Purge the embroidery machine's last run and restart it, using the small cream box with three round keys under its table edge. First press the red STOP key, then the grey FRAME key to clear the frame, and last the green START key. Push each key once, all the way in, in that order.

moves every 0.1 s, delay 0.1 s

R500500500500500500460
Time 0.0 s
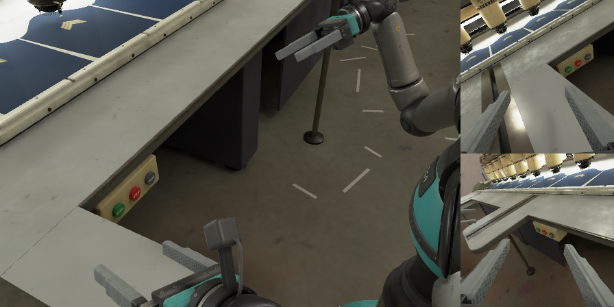C540 R528595442415529456469541586080e608634444 L472603326433536565574529560080e551633266

R495505496501501499460
R486512489503502498460
R477521481505503497460
R471527475507505496460
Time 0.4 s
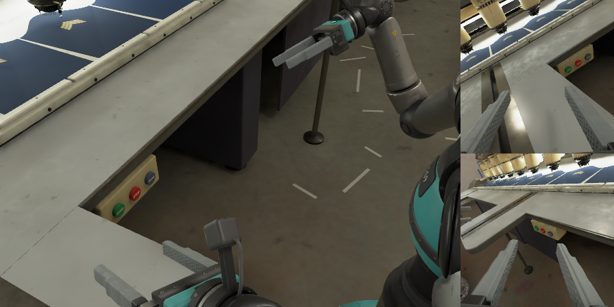C540 R524599438415532458471539588052e608634443 L472603326433536565574529560080e551633266

R470530471507505495460
R470531470507505495461e488511486
R470531469507505495500e484511484
R471530469507505495500e482510483
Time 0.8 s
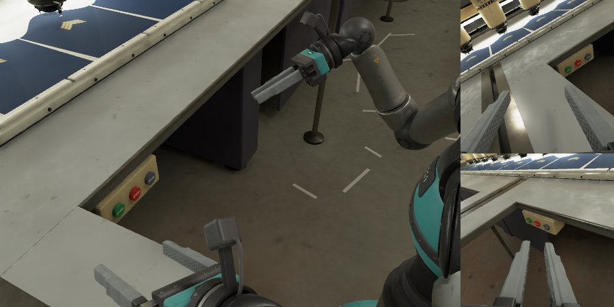C540 R511612426415542468481531593016e604639438 L472603326433536565574529560080e551633266

R471531469507505495500
R470531470507505496500
R470530471507505496500
R469530471507506495500
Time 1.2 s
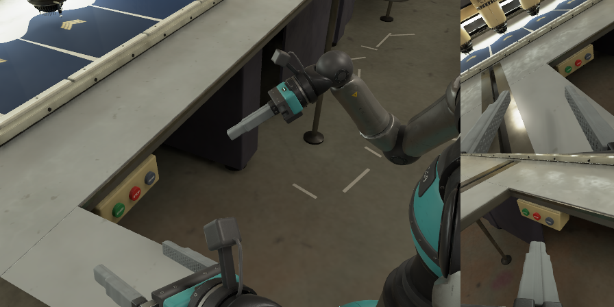C540 R498626412417551479489522597000e596643430 L472603326433536565574529560080e551633266

R468530473507506495500
R467530474507505495500
R466527476507504495500e472492496
R467523480506504496500e469472531
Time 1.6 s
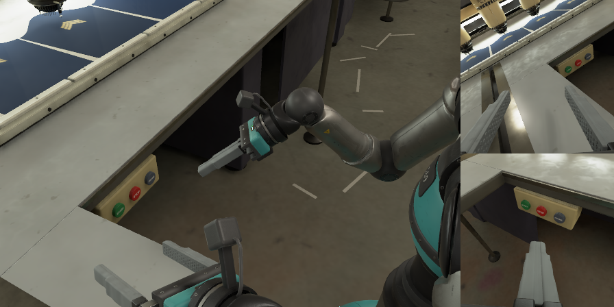C540 R483639400420559491498513599000e584645419 L472604326433536565574529560080e551633266

R468524486506504496500e464458544
R468523492505504496500e461458528
R467520495505504496500e464467507
R472514498503503497500e473480495
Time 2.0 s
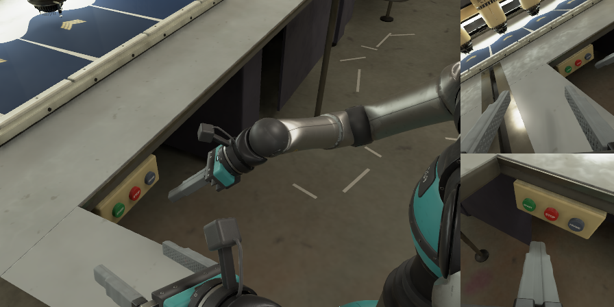C540 R468649394423564501504503600000e569631431 L472604326433536565574529560080e551633266

R480508500502502498500e483490492
R490504501e492496496
hold
hold
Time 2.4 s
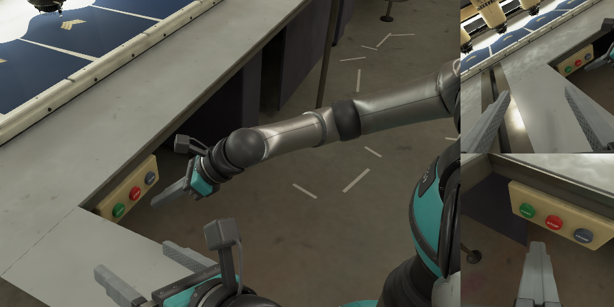C540 R461652393425566505507500600000e560625428 L472604326433536565574529560080e551633266

hold
R499500501
R497500502
R495499503
R495499503
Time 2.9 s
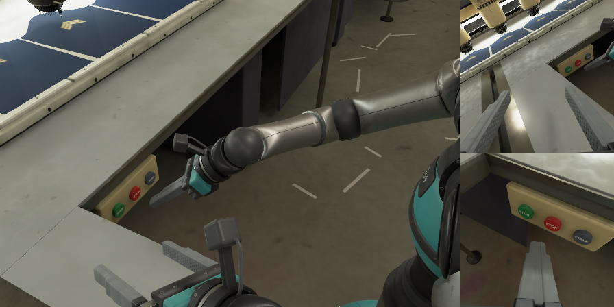C540 R460652394425566505507500600000e560625429 L472603326433536565574529560080e551633266

R495500503
R495500503
R495500503
R496500504
